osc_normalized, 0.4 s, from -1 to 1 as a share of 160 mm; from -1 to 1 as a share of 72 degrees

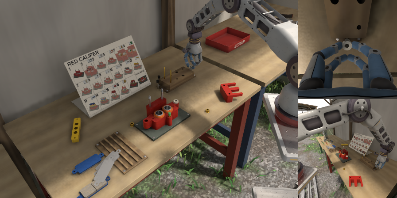R 580 -599 879, 1 -1 -100, 75 -66 1, 18, tips 18 -17 147, 18 17 146, -18 6 143, -18 -6 143. Base. Camera 626 873 1752, 12 -78 -61, -99 -12 -5

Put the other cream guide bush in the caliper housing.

[0.033, 0.086, 0.519, -0.002, 0.003, 0.045, 0.94, 0.000, 0.000, 0.000, 0.000, 0.000, 0.000, 0.000, 0.000, 0.000, 0.000, 0.000, 0.000, 0.000, 0.000, 0.000]
